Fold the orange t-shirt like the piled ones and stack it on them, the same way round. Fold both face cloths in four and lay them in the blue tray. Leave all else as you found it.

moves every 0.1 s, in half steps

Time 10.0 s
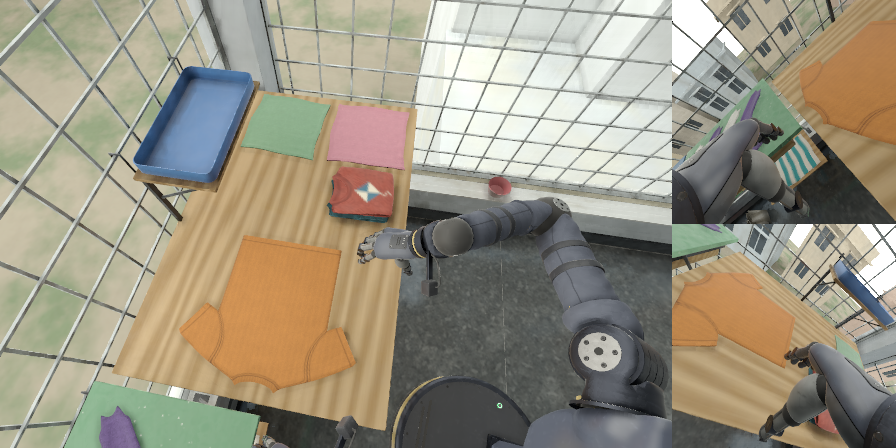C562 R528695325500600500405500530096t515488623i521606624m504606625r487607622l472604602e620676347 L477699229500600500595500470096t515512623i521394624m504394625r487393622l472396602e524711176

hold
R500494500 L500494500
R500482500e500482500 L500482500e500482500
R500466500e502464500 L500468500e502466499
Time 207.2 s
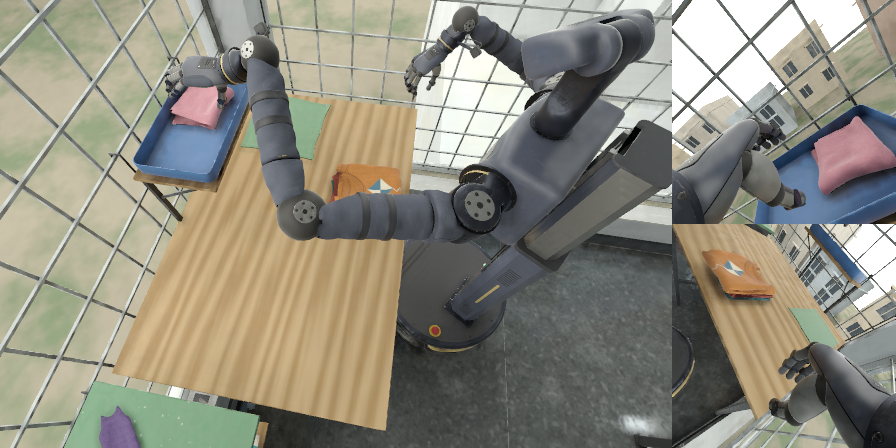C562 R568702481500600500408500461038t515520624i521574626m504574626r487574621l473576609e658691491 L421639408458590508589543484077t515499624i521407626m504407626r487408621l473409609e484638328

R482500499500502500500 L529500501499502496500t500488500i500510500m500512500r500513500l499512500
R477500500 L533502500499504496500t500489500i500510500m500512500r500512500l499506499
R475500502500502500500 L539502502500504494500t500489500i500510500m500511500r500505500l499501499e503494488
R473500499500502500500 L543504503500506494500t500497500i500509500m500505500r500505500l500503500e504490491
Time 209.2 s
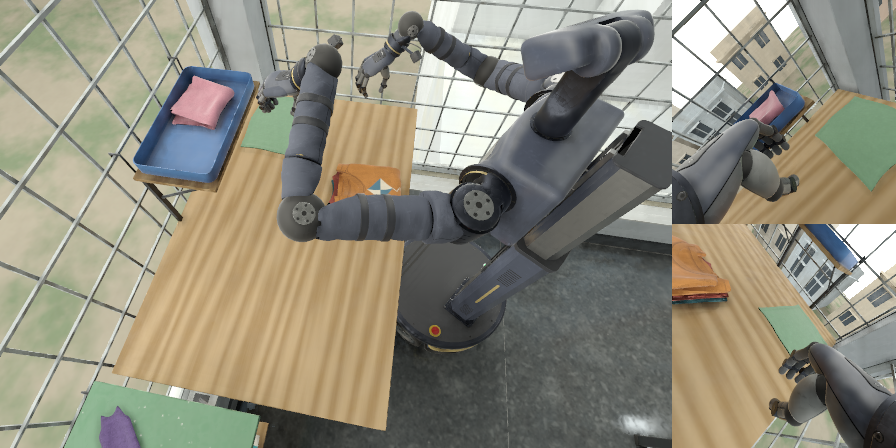C562 R528704483501600500404501472039t515520624i521574626m504574626r487574621l473576609e620692489 L466661419487599506589514457039t515480624i521426625m504426625r487425621l472424609e484641329

R453508505 L527566523496510491500
R454510503500504502500 L525566523496510493500
R454510503 L522566520495510495500
R456510503500502500500 L520564520497508495500
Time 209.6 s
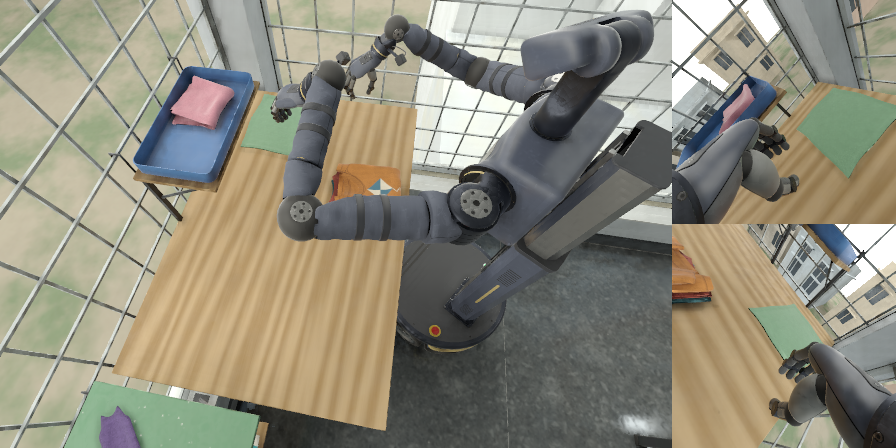C562 R517707484500600500403500474039t515520624i521574626m504574626r487574621l473576609e611691487 L472675424493600504586508450039t515480624i521426625m504426625r487425621l472424609e483646332

R458512504500502500500 L516560517497508495500e498518508
R458512504502504500500 L513558516499508496500e499514504
R460512504 L513558514499506496500e499522506
R460512502500502502500 L513558514499506496500e499526506
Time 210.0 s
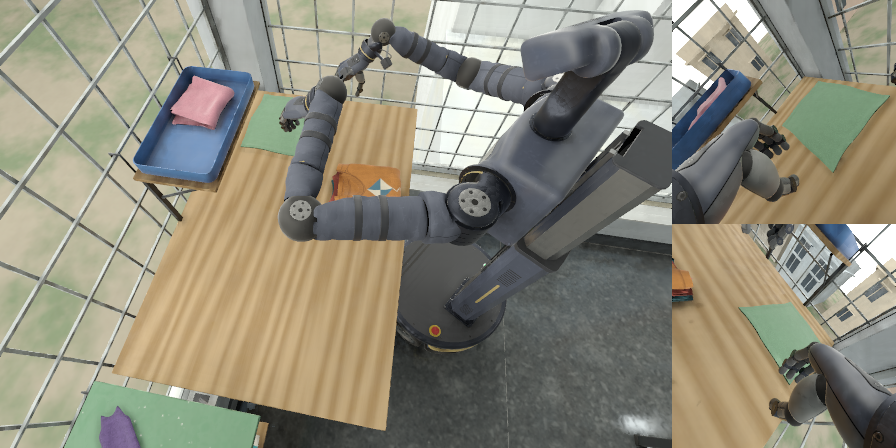C562 R508709484501600500403501476039t515520624i521574626m504574626r487574621l473576609e604689484 L475688428497600502583504445039t515480624i521426625m504426625r487425621l472424609e482651333

R462512503500502502500 L509554513499506498500
R464514503 L508554510499506498500
R466510504502502500500 L508552510499504498500
R468510502502504500500 L506550508499504498500
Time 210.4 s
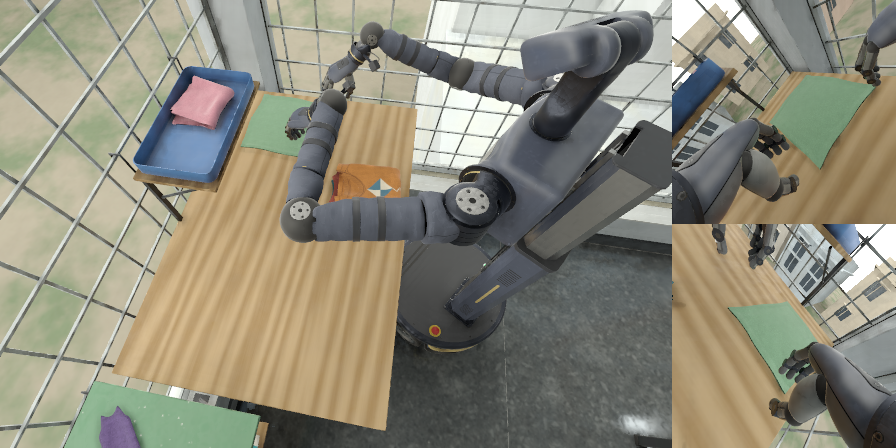C562 R500712485500600500403500477039t515520624i521574626m504574626r487574621l473576609e597687481 L477700430499600501581501442039t515480624i521426625m504426625r487425621l472424609e482656335

R470510503 L506546508
R473510501 L506544508500504500500
R477510502 L504540507500504500500
R479508503500502500500 L503536505
